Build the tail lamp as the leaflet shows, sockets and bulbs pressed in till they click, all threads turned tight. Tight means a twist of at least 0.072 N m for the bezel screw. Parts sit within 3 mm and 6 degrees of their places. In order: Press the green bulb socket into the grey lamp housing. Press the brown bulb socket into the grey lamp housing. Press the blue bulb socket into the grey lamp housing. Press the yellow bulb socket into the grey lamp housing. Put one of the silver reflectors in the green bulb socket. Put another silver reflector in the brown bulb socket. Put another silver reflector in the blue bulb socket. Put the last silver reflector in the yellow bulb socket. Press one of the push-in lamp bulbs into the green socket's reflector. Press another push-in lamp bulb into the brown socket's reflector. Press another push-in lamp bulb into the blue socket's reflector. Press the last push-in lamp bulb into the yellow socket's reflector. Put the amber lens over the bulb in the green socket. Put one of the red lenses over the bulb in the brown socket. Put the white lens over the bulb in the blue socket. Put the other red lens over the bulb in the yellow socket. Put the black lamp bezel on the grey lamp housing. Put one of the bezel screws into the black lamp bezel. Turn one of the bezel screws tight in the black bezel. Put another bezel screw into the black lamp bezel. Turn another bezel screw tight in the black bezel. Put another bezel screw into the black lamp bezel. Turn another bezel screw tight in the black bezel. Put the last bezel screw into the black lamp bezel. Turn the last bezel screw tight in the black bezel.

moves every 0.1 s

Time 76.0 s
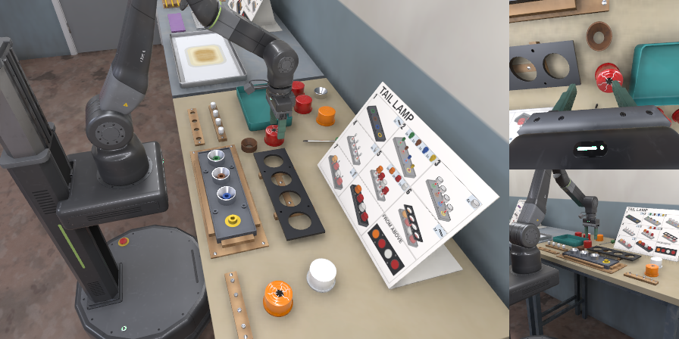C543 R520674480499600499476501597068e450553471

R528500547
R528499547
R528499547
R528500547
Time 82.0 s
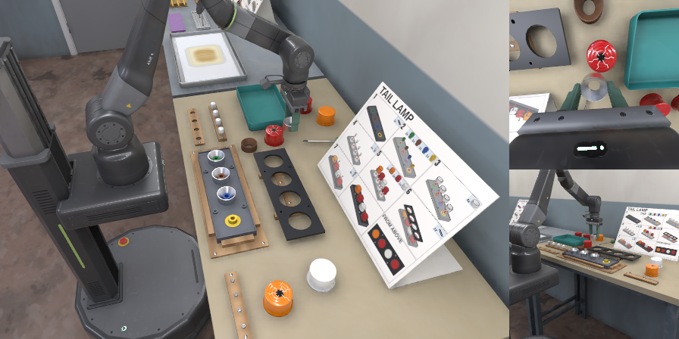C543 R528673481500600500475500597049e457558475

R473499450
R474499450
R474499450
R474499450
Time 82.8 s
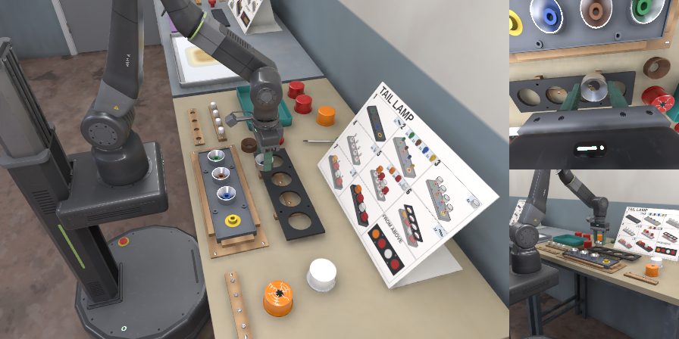C543 R506673437500600500475500597049e444549455

R474499450
R474499450
R474499450
R474500450
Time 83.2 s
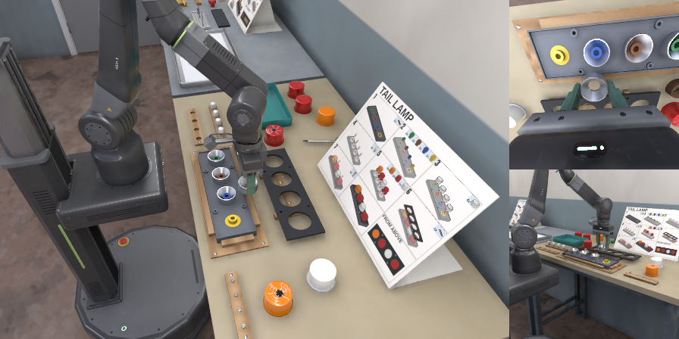C543 R495673415500600500475500597049e439547447

R476501452
R478503456
R484507468
R490510481
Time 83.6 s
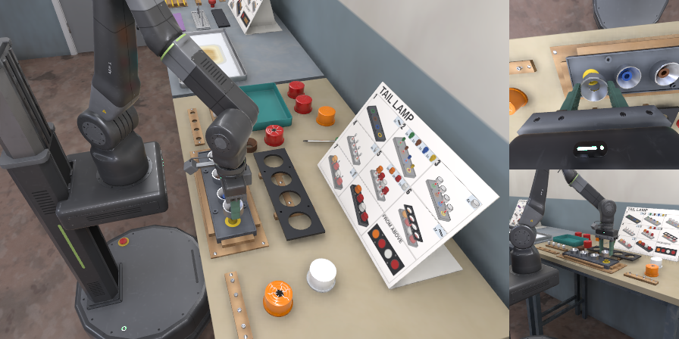C543 R487675398500600500475500597049e438548439

R496507493
R499502499
hold
hold
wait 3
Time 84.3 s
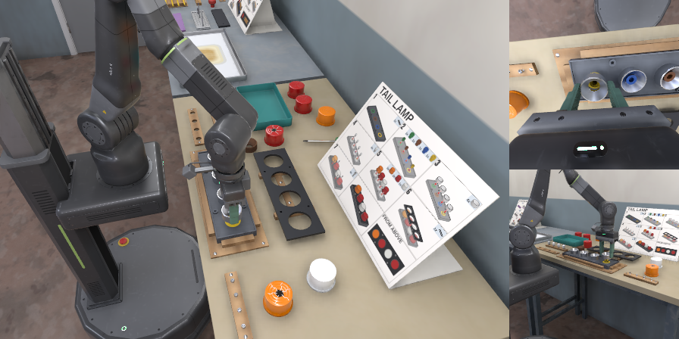C543 R486677397500600500475500597049e440549437

R500500502
hold
hold
hold
R499505500
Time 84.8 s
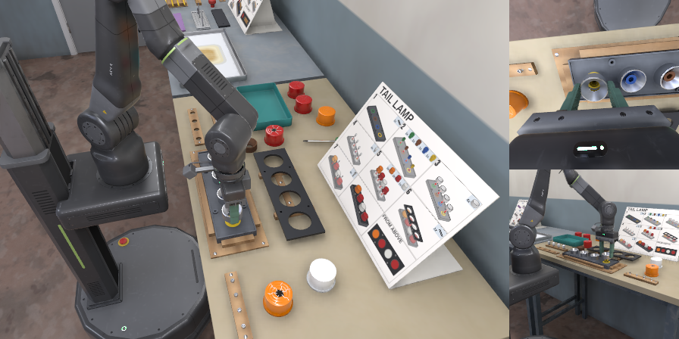C543 R487677398500600500475500597049e440549437

R499512500
R499514500
R499511501
R499507501
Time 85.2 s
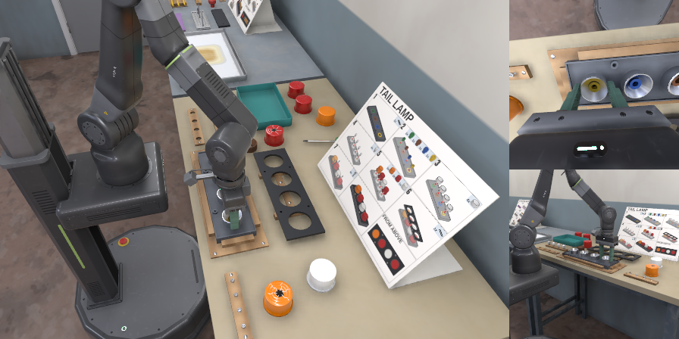C543 R486683398500600500476500597049e444551436

hold
hold
R500500500500500500510
hold
hold
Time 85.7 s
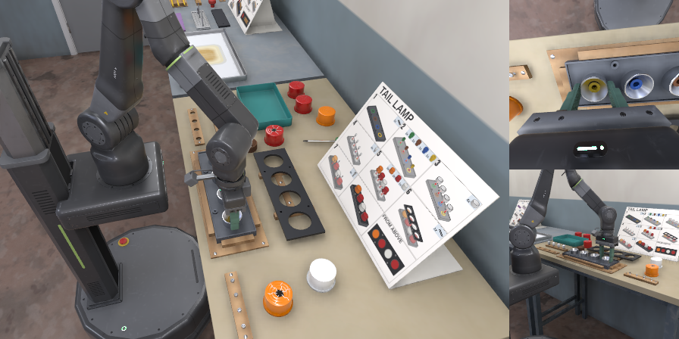C543 R487683397499600499476500597053e444551435

hold
hold
R499499501
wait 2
R499487503
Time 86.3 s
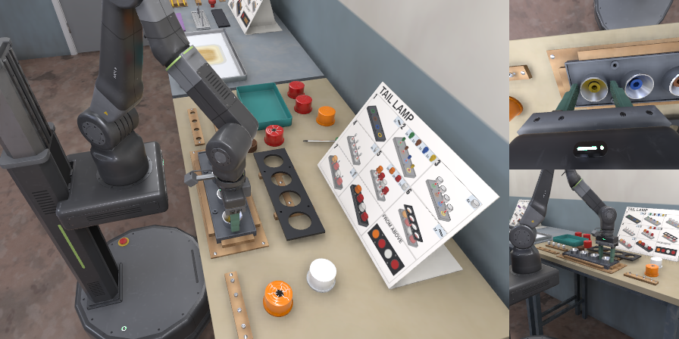C543 R487682398499600500476500597059e444551435

R499474507
R496471523
R494477539500500500473
R493486549
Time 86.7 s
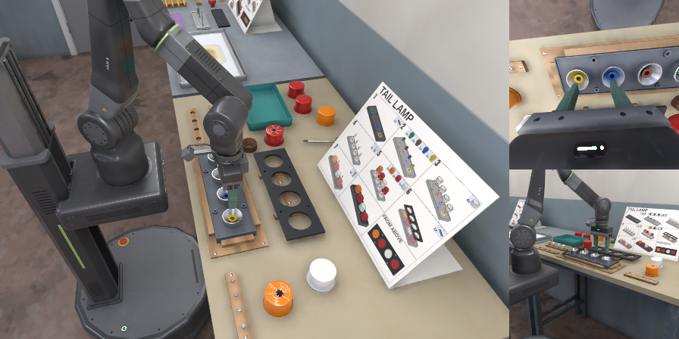C543 R485671409500600499476501597058e434546443

R493494552
R493499554
R492500554
R492500554
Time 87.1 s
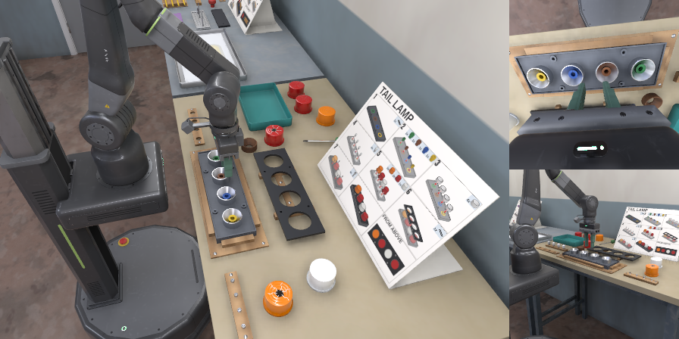C543 R482671432500600499476501597032e425543452

R492500554
R493500554
R493500554
R493500554
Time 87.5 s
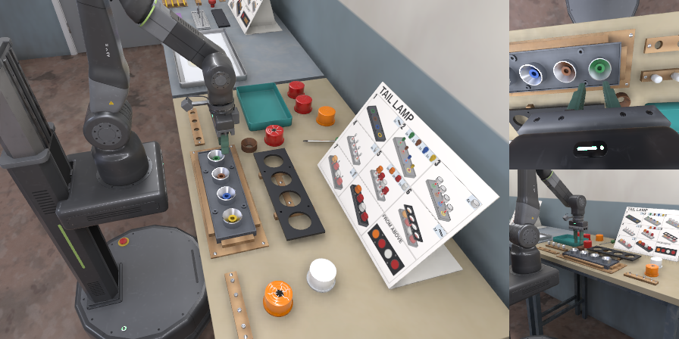C543 R478671455500600499476501597032e419542458

R493500553
R493501553
R493501553
R493502551
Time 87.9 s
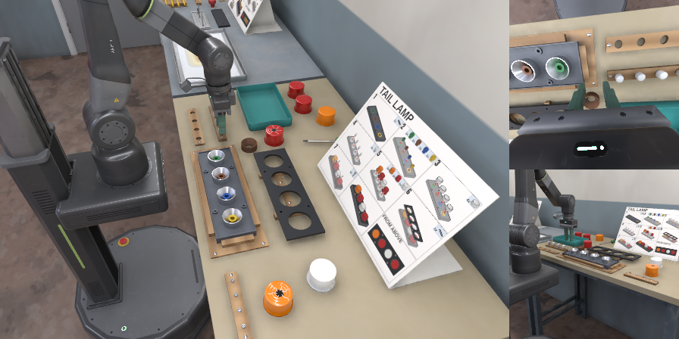C543 R475671478500600499476501597032e417542463

R494504546
R496508534
R498510520
R500507509
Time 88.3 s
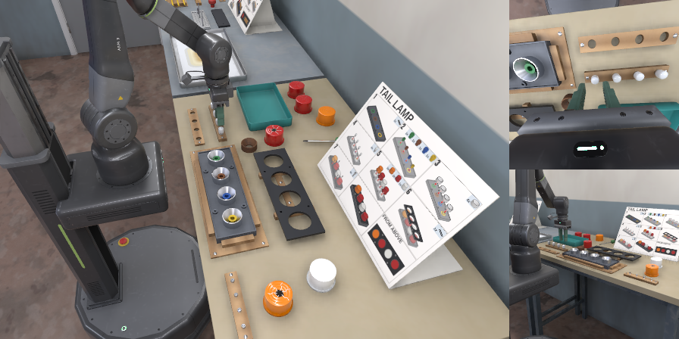C543 R473674490500600499476501597032e420543469

hold
R500500500
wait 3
R500500499
hold
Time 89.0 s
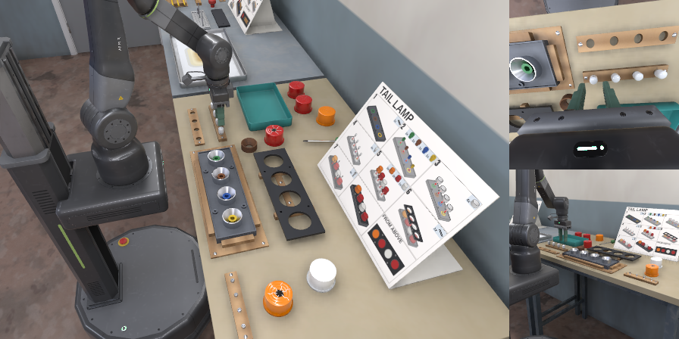C543 R474674490500600500476500597032e421543470

R499500499
R499500499
hold
hold
R500511499
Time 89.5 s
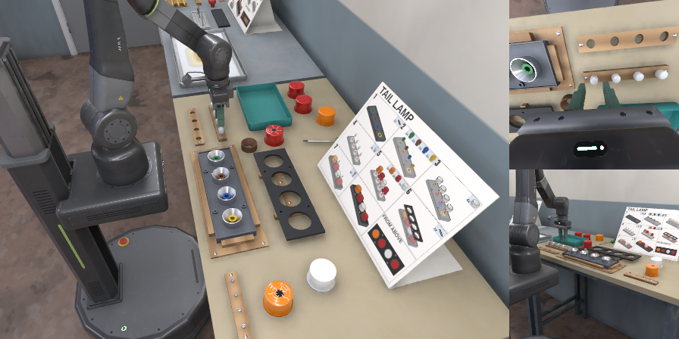C543 R473675490500600500476500597032e421543469

R501521499
R501522500
R500516500
R499508499
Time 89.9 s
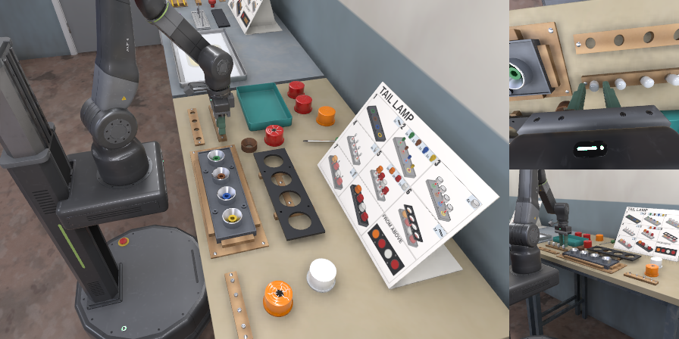C543 R474683490499600499476500597032e428545475

hold
hold
R500499500500500499468
hold
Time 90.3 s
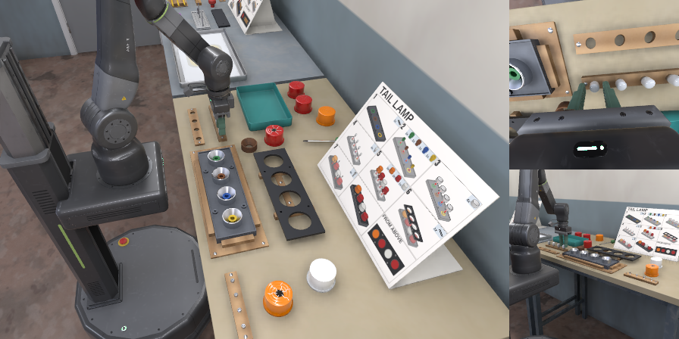C543 R474683490500600499476501597031e428546475

hold
hold
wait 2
R499491499
R499482498
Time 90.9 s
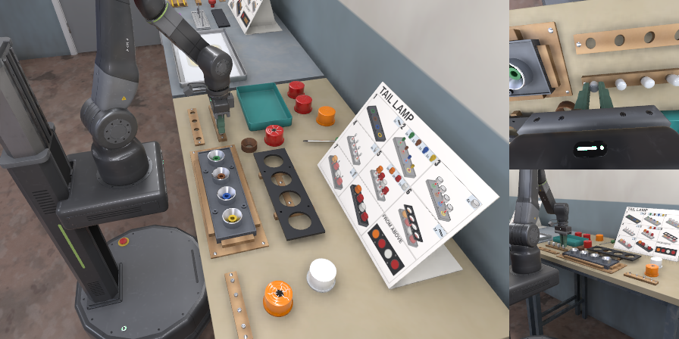C543 R474682490500600499476501597016e427545474

R499472491
R499467482
R498471469
R498481459
